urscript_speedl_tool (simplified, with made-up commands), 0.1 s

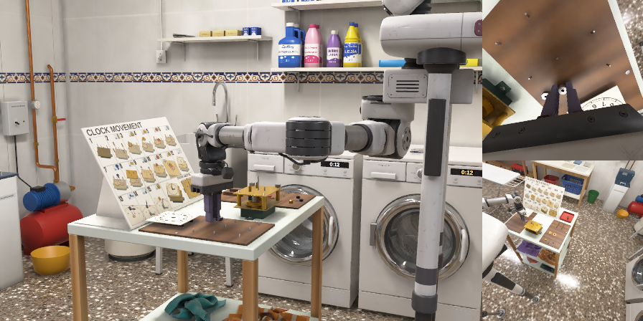R -78 382 1437, 0 100 0, -72 0 -70, 15. Base. Camera 403, 0 16 99, 100 0 0

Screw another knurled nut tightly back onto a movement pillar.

speedl(in_tool([-0.001, -0.029, -0.113, 0.00, 0.00, -1.70]), a=5)
rq_move(255)
set_base([0.000, 0.000, 0.00])
